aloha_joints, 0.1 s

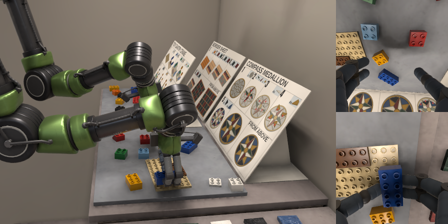R joints 3 9 96 41 -107 93, 515 -179 35, 1 -1 -100, 9 -100 1, 25, tips 0 -22 128, 12 21 129, -12 21 129. L joints -31 11 104 -43 -113 -77, 518 50 94, 25 -7 -97, 10 99 -5, 79, tips 0 49 145, 12 -48 147, -12 -48 147. Torso joints 646. Base. Camera 375 -915 495, 17 92 -34, 99 -17 3
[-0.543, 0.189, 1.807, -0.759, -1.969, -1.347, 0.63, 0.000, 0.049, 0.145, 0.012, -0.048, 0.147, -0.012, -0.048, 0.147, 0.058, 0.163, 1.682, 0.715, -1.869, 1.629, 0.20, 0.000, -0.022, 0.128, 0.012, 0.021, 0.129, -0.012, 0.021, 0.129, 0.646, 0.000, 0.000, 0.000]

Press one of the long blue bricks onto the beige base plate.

[-0.543, 0.189, 1.807, -0.759, -1.969, -1.347, 0.63, 0.000, 0.049, 0.146, 0.012, -0.048, 0.146, -0.012, -0.048, 0.146, 0.058, 0.157, 1.662, 0.715, -1.848, 1.616, 0.08, 0.000, -0.004, 0.119, 0.012, 0.005, 0.121, -0.012, 0.004, 0.120, 0.646, 0.000, 0.000, 0.000]
